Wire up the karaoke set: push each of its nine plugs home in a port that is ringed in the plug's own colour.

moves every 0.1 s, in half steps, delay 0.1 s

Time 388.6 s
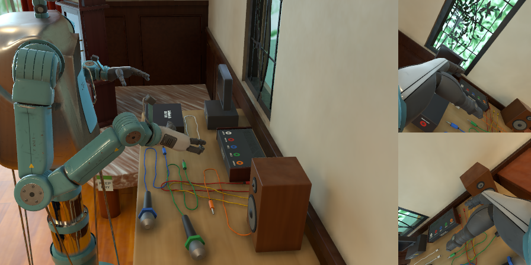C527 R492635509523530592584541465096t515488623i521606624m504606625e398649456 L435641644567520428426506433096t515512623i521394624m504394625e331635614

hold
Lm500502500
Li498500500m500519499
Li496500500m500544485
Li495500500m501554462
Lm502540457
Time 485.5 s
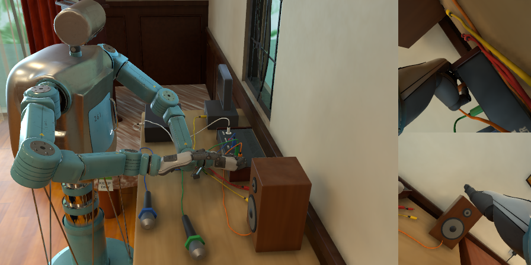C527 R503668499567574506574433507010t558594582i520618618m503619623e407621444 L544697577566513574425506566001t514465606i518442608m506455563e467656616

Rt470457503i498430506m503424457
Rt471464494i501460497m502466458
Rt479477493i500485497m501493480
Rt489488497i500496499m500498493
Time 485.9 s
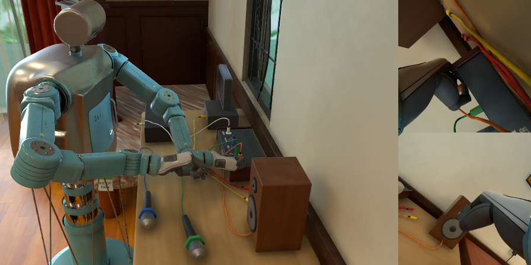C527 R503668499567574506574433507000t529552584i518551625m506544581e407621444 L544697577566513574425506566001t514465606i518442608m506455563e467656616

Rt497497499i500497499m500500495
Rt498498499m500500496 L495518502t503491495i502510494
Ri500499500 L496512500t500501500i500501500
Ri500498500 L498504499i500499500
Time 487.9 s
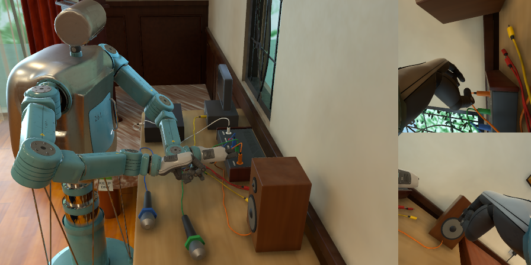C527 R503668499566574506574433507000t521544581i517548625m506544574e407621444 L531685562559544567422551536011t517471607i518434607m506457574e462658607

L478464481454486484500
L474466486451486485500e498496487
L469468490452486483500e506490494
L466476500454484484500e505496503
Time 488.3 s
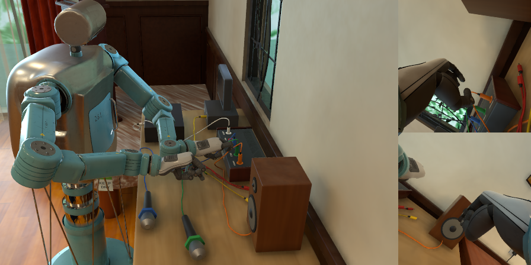C527 R503668499567574506574433507000t521544581i517548625m506544574e407621444 L525678558559561553427568504011t517472607i518434607m506457574e461657604

L465488511454486484500e501512512
L467496519457486486500
L470504522463488489500
L475506521471490491500e477538517
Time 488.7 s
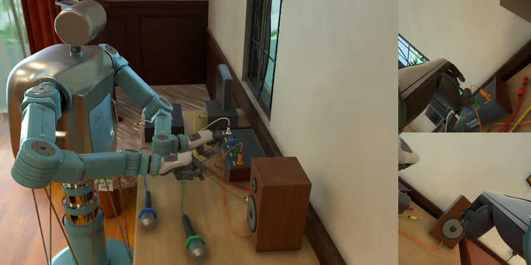C527 R503668499566574506574433507000t521544581i517548625m506544574e407621444 L518677560561569539435572475011t517472607i518434607m506457574e461660608

L480508516481494494500e472540514
L486506513491496495500e479528509
hold
hold
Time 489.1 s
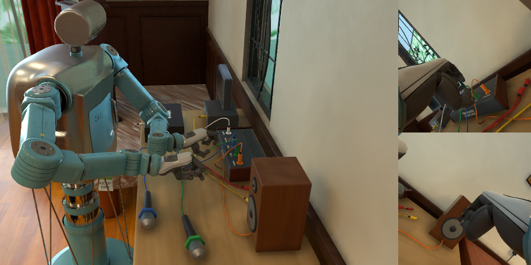C527 R503668499566574506574433507000t521544581i517548625m506544574e407622444 L515678563562570534438571466011t517472607i518434607m506457574e457666610

hold
hold
hold
B502494502
B505482505
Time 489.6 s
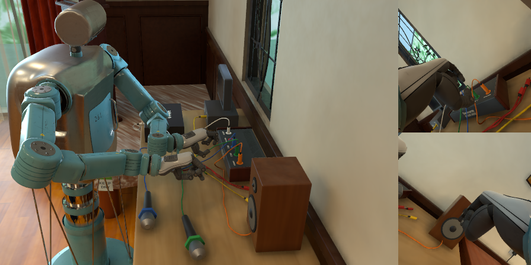C527 R503668499567574506574433507000t521544581i517548625m506544574e407622443 L515678563562570534438571466011t517472607i518434607m506457574e457666609

B509468509
B512457512
B515449515
B517444517
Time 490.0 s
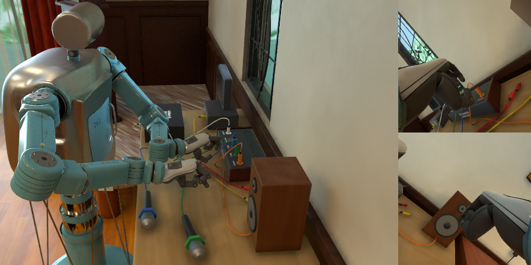C527 R507668487566574508574433509000t521544581i517548625m506544574e412622432 L517678551561570536439571465011t517472607i518434607m506457574e457666599

B518441517
B518442517
B516446516
B514453514
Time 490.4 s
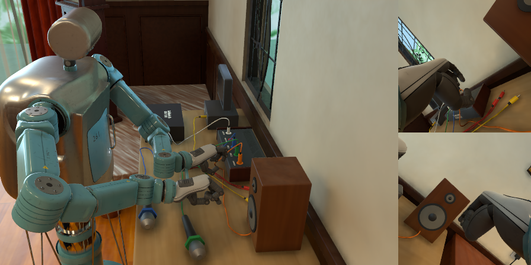C527 R517668465566575512573433513000t521544581i517548625m506544574e425622403 L523678530559570540441571461011t517472607i518434607m506457574e460666572

B511462511
B508473508
B504485504
hold
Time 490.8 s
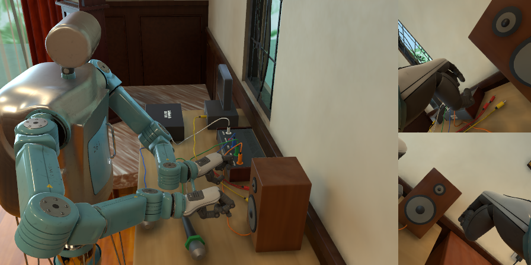C527 R521668455565574514573433515000t521544581i517548625m506544574e431622392 L525678520558570541442571460011t517472607i518434607m506457574e462666562

hold
hold
hold
hold
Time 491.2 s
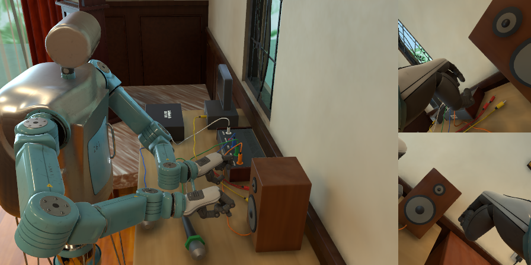C527 R521668456565574513573433515000t521544581i517548625m506544574e431622391 L525678521558570541442571460011t517472607i518434607m506457574e462666561

hold
hold
L510504507494500506500e509494509
L521510516486502513500e518490521
L531520523481502519500e521488532
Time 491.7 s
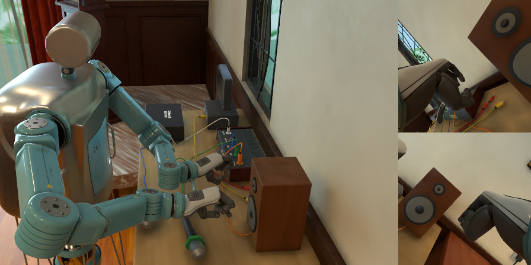C527 R521668456565574514573433515000t521544581i517548625m506544574e431622391 L526678521556573539440568458011t517472607i518434607m506457574e464665563

L535532528475502525500e517490536
L537542529470502529500e510498537
L537550532467502532500e503504536
L539554533467504532500
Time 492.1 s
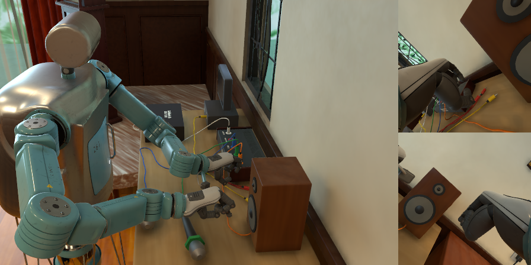C527 R521668456565574513573433515000t521544581i517548625m506544574e431622391 L533686526541588523429547448011t517472607i518434607m506457574e466664570

L540554531467504532500
L537558529466504534500
L535560528467502532500
L530556525473502524500
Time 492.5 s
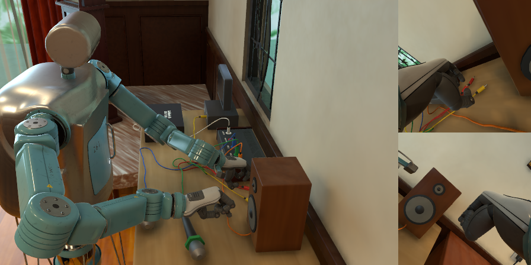C527 R521668456565574513573433515000t521544581i517548625m506544574e431621391 L540697531522598503420519443011t517472607i518434607m506457574e466665574

L524550520482502517500
L517542514
L511534508
L505520503
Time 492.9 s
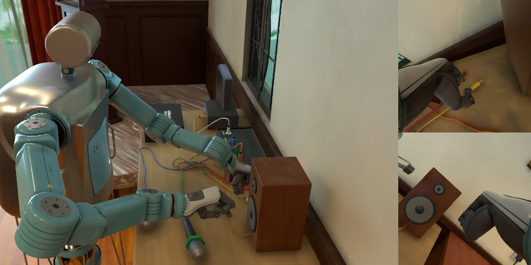C527 R521668456565574513573433515000t521544581i517548625m506544574e431621391 L545709535508599489418500442011t517472607i518434607m506457574e466665576

L502506501500500500500
hold
hold
hold
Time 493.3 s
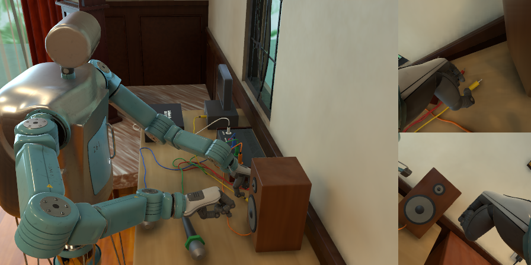C527 R521668456565574513573433515000t521544581i517548625m506544574e431621391 L545710535508599489418500442011t517472607i518434607m506457574e466665576

L506510494500502500500
L512522491500504500500
L512530491
L508530493501502498500t500497500i500502500
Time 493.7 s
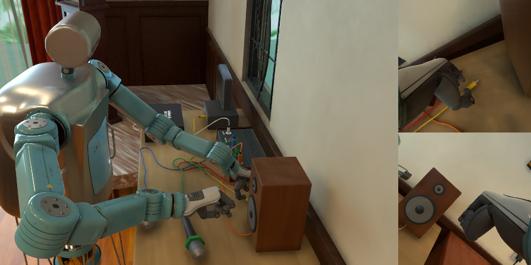C527 R521668456565574513573433515000t521544581i517548625m506544574e431621391 L547713534508599489417500444011t517472607i518434607m506457574e466665574

L505524496t500495500i500505500
L501518498
Li500505500
Li500505500
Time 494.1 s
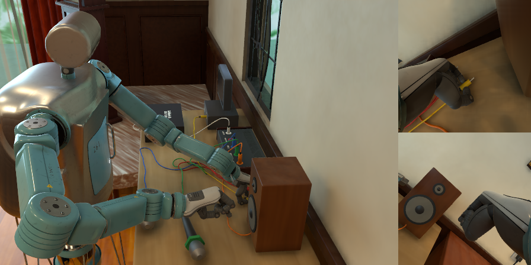C527 R521668456565574513573433515000t521544581i517548625m506544574e431621391 L547717533508599489417501444005t517467606i518438608m506457574e466665572

Lt500499500i500505500
Lt500498500i500505500
Lt501499499i501502499
Lt501494496i501506496m500500498
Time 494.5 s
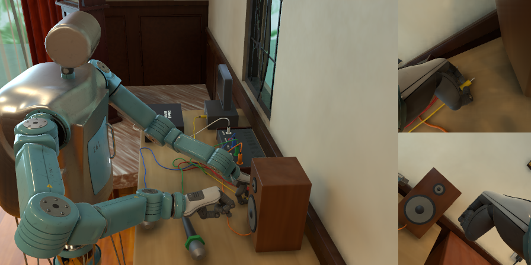C527 R521668456565574513573433515000t521544581i517548625m506544574e431621391 L547717533509599489417501444002t517467606i518443608m506457574e466665572

Lt501488494i502511493m500500497
Lt501488494i502511493m500500497
Lt501487494i502512494m500500497
L497492501499500502500t502483491i503515491m500500497
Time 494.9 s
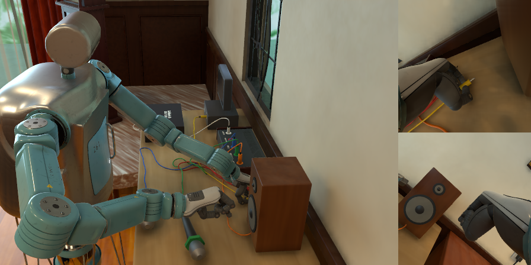C527 R521668456565574513573433515000t521544581i517548625m506544574e431622391 L547718533508599489417501444000t518465605i519444606m506456571e466665572

L494474503496500503500i503516490m500500497
L488450505492498507500t504482490i501517489m500500497e508496527
L480432507483496514500m500500497
L469420506475494521500
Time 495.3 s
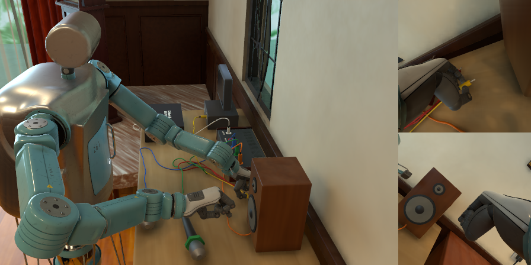C527 R521668456565574513573433515000t521544581i517548625m506544574e431622391 L545711534505599485418495443000t516464605i519444607m506456567e466665575

L454416505472492526500m500500497
L442416503469490529500e511486538
L434422501469490529500e514478553
L433432502471492528500m500499499e513476555
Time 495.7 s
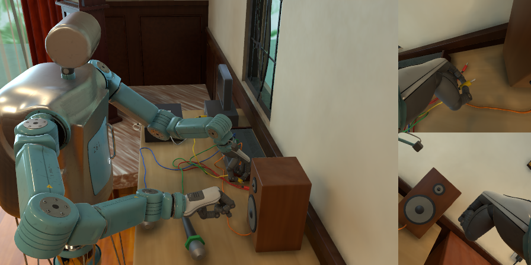C527 R521668456565574514573433515000t521544581i517548625m506544574e431622391 L535693534490593464424469442000t517464605i519444607m506456564e468664582

L435446499475492525500e505486541
L445458497481494519500e502490530
L457470495486496513500e502490526
L474482497e505490521
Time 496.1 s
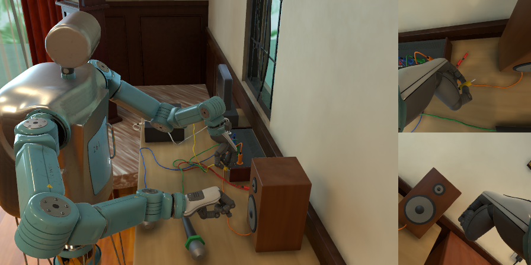C527 R521668456565574514573433515000t521544581i517548625m506544574e431621391 L522682533479584449433450445000t517464605i519444607m506455563e469661591

L489494499498500504500
L497498501
hold
hold
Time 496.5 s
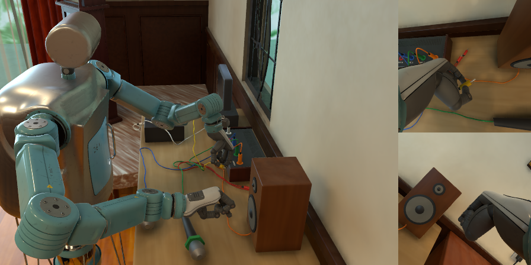C527 R521668456565574514573433515000t521544581i517548625m506544574e431622391 L519681533477582448434448446000t517464605i519444607m506455563e470659594

B500501501
B500503505
B499506514
B498510526
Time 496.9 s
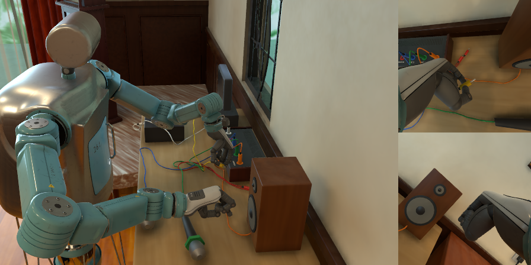C527 R522668458565574514573433516000t521544581i517548625m506544574e432622391 L519681535478582448435448445000t517464605i519444607m506455563e469659595

B497515537
B497520546
B496523554
B495525562
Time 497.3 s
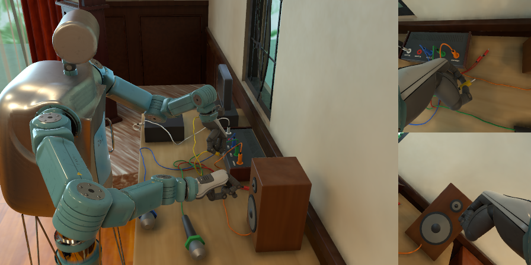C527 R527668481563574522570433524000t521544581i517548625m506544574e445622403 L516681558484582445442448438000t517464605i519444607m506455563e460659609

B495528568
L498500499 B494530573
B494531576
B493532578
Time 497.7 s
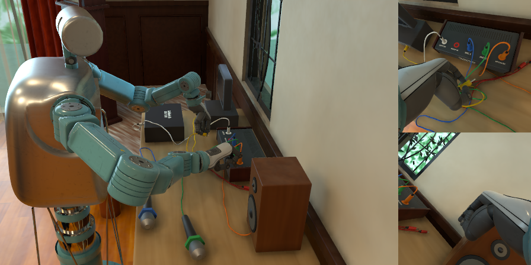C527 R530668530556575536563433541000t521544581i517548625m506544574e470622437 L501681601498582443459447426000t517464605i519444607m506455563e432659640

B493533579
B493532578
B494531575
B494529571
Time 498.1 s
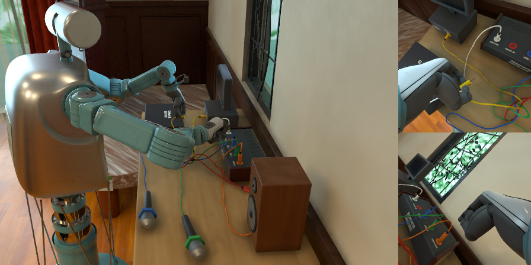C527 R523668572547575547553433553000t521544581i517548625m506544574e482622463 L479681635510582444475447419000t517464605i519444607m506455563e408659656

B495527566
B495524560
B496521552
B497518542
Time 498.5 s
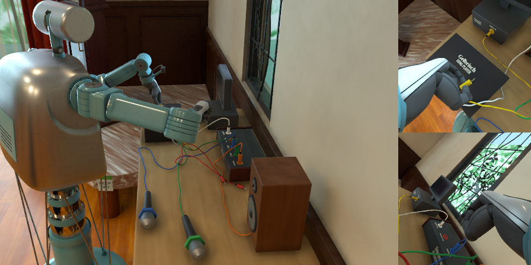C527 R509668608537575555541433562000t521544581i517548625m506544574e490622495 L453681662521582447491447415000t517464605i519444607m506455563e378660669

B498514533
B499509523
B500504512
hold
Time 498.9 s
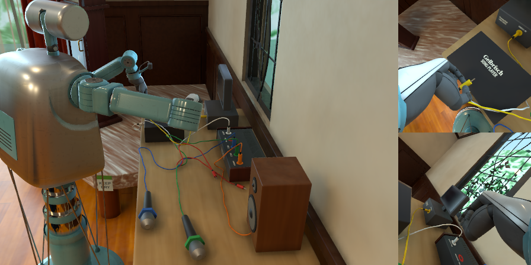C527 R500668624532575558536433565000t521544581i517548625m506544574e492622513 L440681672525582449499447415000t517464605i519444607m506455563e362660674

hold
hold
hold
hold
hold
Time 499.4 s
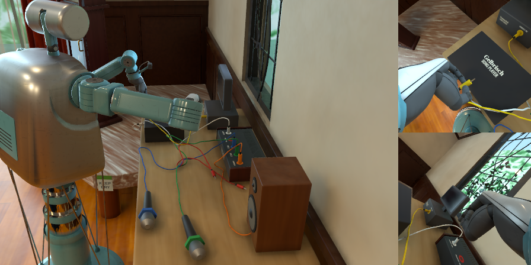C527 R500668624532574559536433565000t521544581i517548625m506544574e492622513 L440681672525582449499448415000t517464605i519444607m506455563e361659674

R487500516498504504500 L486500513498498499500e483492514
R472500535496506507500 L470500529e462486527
R455504553493510510500 L454506548496496500500t505482490e441480538
R447508565491514513500 L443514555494494499500e431484535
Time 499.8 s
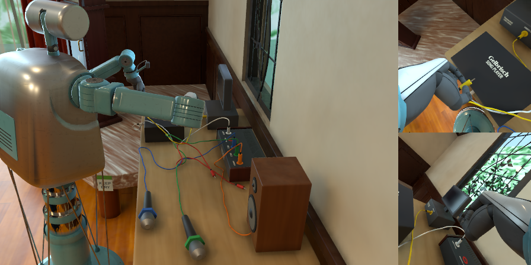C527 R496668628531576556540436565000t521544581i517548625m506544574e493622518 L436681676526582449500447415000t517464605i519444607m506455563e358658677

R437510575489516517500 L432528559492492498500
R430512583488518518500 L430546558492492498500
R427518585488518518500e485508642 L442568548491494500500
R427518585489518517500e472504640 L461584534493494501500t500486493i503514491m500499499
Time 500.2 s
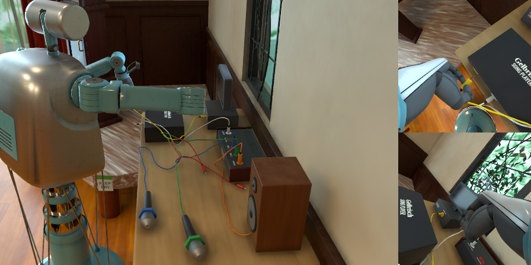C527 R483671644527584546555447565000t521544581i517548625m506544574e495623542 L423688688530578446504442418000t521464605i519444607m506455563e342658682

R428518584489518517500e459510630 L485586519494494499500t499490496i502511494
R428520584488518518500e448518622 L502578508496494500500t499491496i502510494
R429526585488518518500e439520613 L512560502496496498500t500488494i502512492
R430530583488518518500e431522603 L511542501t501486492i502514490
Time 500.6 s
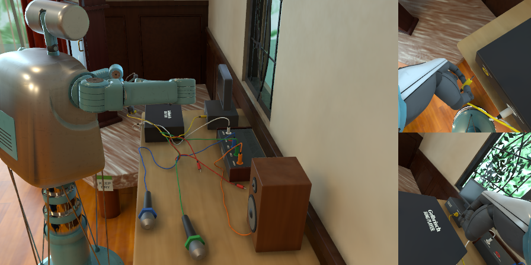C527 R466676663521592534571462560000t521544581i517548625m506544574e484626576 L421706691532576443507438422001t520465606i519444608m506454562e337664678

R431534581490516518500e422526594 L506522501t501484491i504515490
R433542578490516518500e417528582 Lt500482490i504517489m500500501
R444546565 Lt500481489i504517488
R456546551e436538543
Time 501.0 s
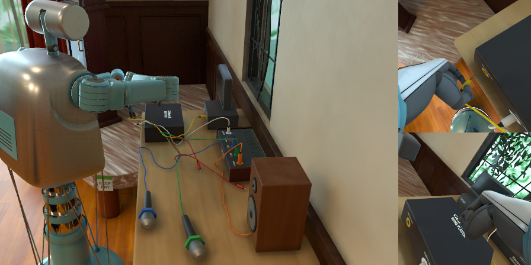C527 R454684677513596526580474554000t521544581i517548624m506544574e471630590 L422709691533575443507438422000t521465606i519444608m506455562e338664677

R469540536e452546522
R480532524e465544511
R492518511500500500500e482528504
R498506504
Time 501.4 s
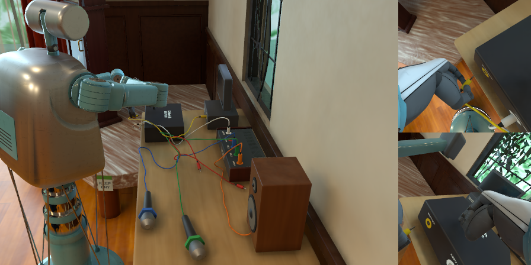C527 R448691684513596526580474554000t521544581i517548624m506544574e460638596 L422709691533575443507438422000t520464606i519444608m506455563e338664677

hold
R500500500
hold
L502500501501504503500
L507498504501514503500
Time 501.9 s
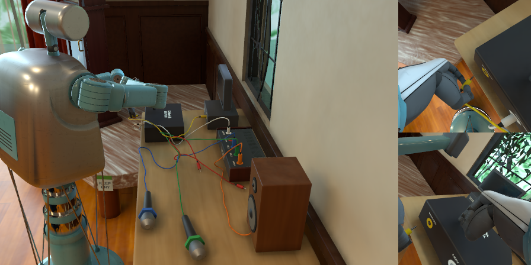C527 R448691684513596526580474554000t521544581i517548624m506544574e460640597 L422709691532576443506438422000t520464606i519444608m506455563e338664677

L513496505500526504500
L515496506502532505500
L516496504502532505500
L513496505502528505500t499482489i504518487
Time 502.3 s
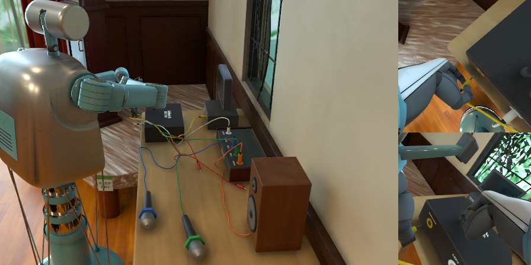C527 R448691684513596526580474554000t521544581i517548624m506544574e460640597 L424708692519577439494439421000t520464606i519444608m506455563e343662678

L510496503501520503500
hold
L502500501
hold
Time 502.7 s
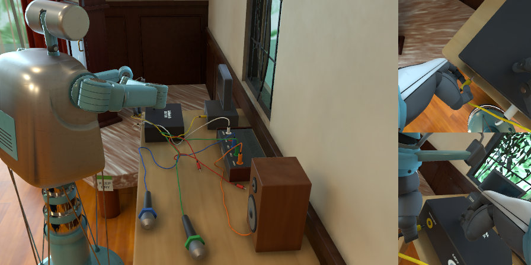C527 R448691684513596526580474554000t521544581i517548624m506544574e460640597 L425708692511577438487439422000t519464606i519444608m506455563e347660679

hold
R502510501 L500500500500492500500
R502518501e494518494 L503500499500482500500
R497522501502500501500e492526493 L506500501
R495520502e491524495 L511500501
